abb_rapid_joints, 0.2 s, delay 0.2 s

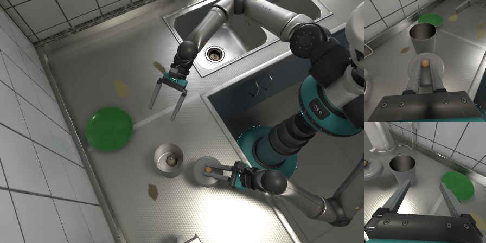R joints 38 78 -45 106 -88 31 -16, 499 -276 979, 70 44 -57, 54 -84 1, 80. L joints 28 27 -36 119 -140 67 4, 451 -19 939, 54 -60 -60, -74 -67 0, 20. Torso joints 240. Camera 612 78 1831, -17 -31 -93, -88 48 0
T_ROB_R: MoveAbsJ [38.0,78.2,-45.4,105.8,-87.8,31.4,-16.3], vmax, fine, tool0;
T_ROB_R: g_MoveTo 80.0;
T_ROB_L: MoveAbsJ [27.5,26.7,-35.9,119.2,-139.8,67.3,3.6], vmax, fine, tool0;
T_ROB_L: g_MoveTo 20.1;
Set_torso [240.3];

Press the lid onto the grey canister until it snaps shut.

T_ROB_L: MoveAbsJ [41.9,18.3,-37.1,111.7,-136.8,75.0,6.0], vmax, fine, tool0;
T_ROB_L: g_MoveTo 0.0;
